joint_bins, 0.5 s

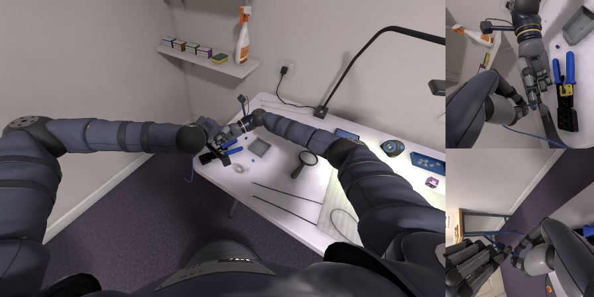R joints 63 31 -78 70 140 -63 32, 514 3 871, -69 72 1, 57 55 -62, 0, tips 15 36 124, 16 57 126, 7 46 63, -10 43 56, -22 41 51. L joints 85 26 -96 121 29 -81 58, 515 15 894, 38 23 -89, -78 61 -17, 0, tips 15 -38 125, 17 -51 125, 6 -45 64, -10 -42 57, -22 -42 51. Torso joints 615. Base. Head -6 52. Camera 125 -7 1320, 62 -6 -78, -10 -100 0

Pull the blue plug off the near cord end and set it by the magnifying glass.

114 135 136 138 137 143 132 0 128 128 128 128 128 128 128 128 128 128 128 128 128 128 128 128 128 128 128 128 128 128 0 127 129 129 127 127 129 128 129 129 128 128 129 129 129 129 128 128 128 128 128 128
